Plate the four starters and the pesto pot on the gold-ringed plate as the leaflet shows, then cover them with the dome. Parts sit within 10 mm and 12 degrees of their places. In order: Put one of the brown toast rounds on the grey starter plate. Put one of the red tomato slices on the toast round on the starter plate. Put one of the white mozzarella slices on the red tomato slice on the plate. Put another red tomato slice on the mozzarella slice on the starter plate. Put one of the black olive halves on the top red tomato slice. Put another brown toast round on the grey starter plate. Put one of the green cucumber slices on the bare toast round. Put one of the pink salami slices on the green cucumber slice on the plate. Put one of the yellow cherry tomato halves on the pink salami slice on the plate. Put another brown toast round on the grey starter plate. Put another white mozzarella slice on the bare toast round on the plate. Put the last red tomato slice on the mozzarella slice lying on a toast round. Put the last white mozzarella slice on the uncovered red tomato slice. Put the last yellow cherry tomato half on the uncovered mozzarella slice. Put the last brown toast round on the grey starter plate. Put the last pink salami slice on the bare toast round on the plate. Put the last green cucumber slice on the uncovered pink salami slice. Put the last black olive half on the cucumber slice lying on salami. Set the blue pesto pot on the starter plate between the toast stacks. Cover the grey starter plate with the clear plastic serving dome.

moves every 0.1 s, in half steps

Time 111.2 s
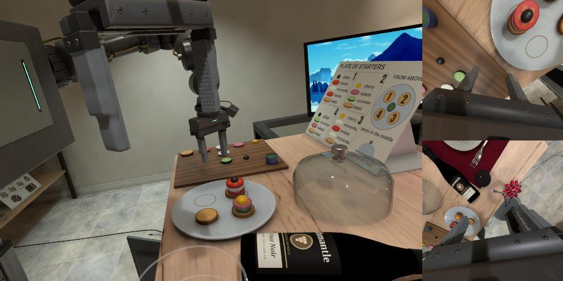C517 R490515310500600500439500420110e462432254 L494571430500600500421500438060e470475479

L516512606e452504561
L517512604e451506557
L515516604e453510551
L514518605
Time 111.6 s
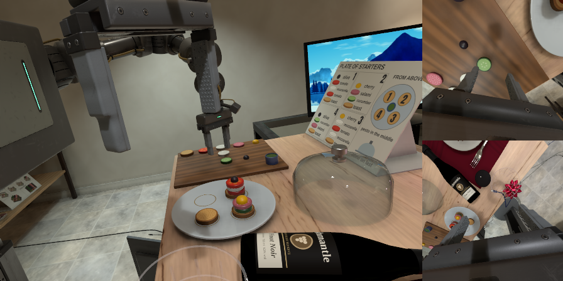C517 R490515310500600500439500420110e462432254 L497574449500600500421500438060e459476490

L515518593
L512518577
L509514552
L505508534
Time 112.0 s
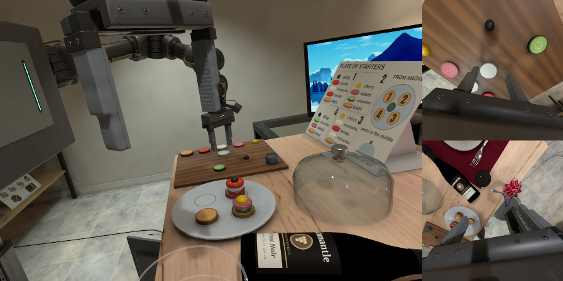C517 R490515310500600500439500420110e462432254 L500578468500600500421500438060e454479496

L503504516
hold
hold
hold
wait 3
